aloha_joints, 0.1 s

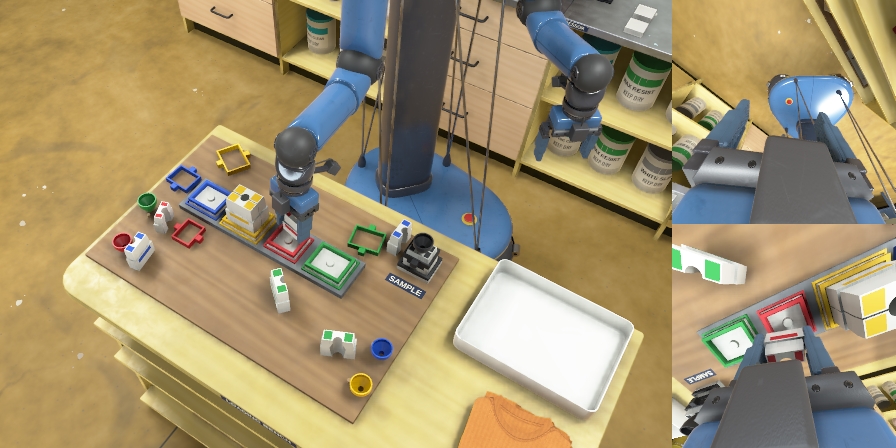R joints 39 -2 108 -2 -101 22, 354 -449 85, 4 -9 -100, -88 -47 0, 53. L joints -10 -15 124 0 -109 -1, 330 172 107, 0 0 -100, -19 -98 0, 94. Torso joints 668. Base. Camera 1173 -580 1188, -58 16 -80, 27 96 0
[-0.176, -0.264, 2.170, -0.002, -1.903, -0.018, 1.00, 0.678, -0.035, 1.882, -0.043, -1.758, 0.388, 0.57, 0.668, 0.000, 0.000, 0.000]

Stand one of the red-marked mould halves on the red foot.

[-0.175, -0.265, 2.170, -0.002, -1.903, -0.019, 1.00, 0.717, 0.007, 1.823, -0.024, -1.734, 0.188, 0.51, 0.668, 0.000, 0.000, 0.000]
